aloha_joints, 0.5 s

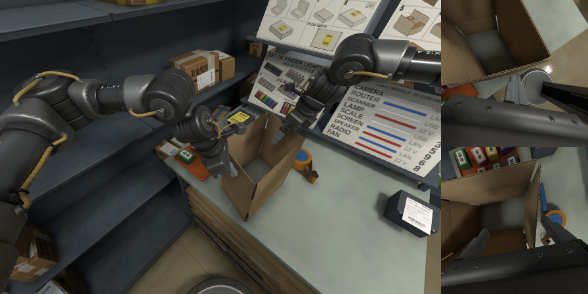R joints 109 37 -108 100 -63 8 110, 591 -225 279, 22 21 -95, 71 -71 0, 110. L joints 91 15 -84 116 -68 -3 104, 430 -38 265, 2 -46 -89, -100 -5 0, 0. Torso joints 821. Base. Head 0 47. Camera 130 0 696, 68 0 -73, 0 -100 0
[1.592, 0.255, -1.470, 2.023, -1.193, -0.052, 1.817, 0.00, 1.896, 0.647, -1.891, 1.743, -1.108, 0.133, 1.916, 1.00, 0.821, 0.000, 0.000, 0.000, -0.001, 0.819]

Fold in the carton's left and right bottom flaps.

[1.543, 0.156, -1.514, 1.771, -1.148, -0.057, 1.646, 0.00, 1.858, 0.627, -1.872, 1.849, -1.099, 0.051, 2.027, 1.00, 0.821, 0.000, 0.000, 0.000, -0.002, 0.819]
